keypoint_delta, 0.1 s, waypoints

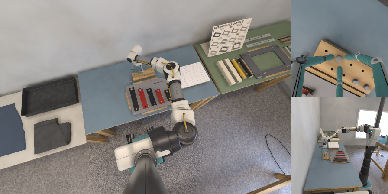R -71 1086 687, 0 100 0, 96 0 29, 31, tips 0 -22 200, 19 11 199, -19 11 199. Base. Camera 1138, 0 93 36, 100 0 0

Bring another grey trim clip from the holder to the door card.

R501513499499500499499501499i500500500m500500500 B500500500
